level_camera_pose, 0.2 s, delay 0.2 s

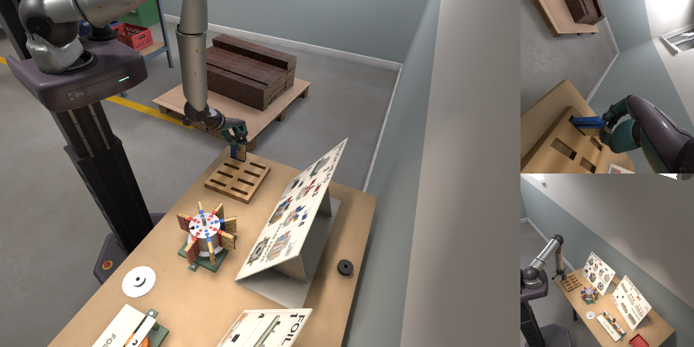R -54 682 827, 42 89 -20, 43 0 90, 7, tips 14 37 124, 24 58 126, 6 59 125, -9 40 58, -21 40 53. Base. Camera 1625, 2 71 71, 100 -3 0
R486670457542589480543500590007t500500500i500500500m500500500r500500500l500500500 B500500500

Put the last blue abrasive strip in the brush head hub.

R483647449538589476558497582000t503522491i498489496m500491496r500502498l500501498
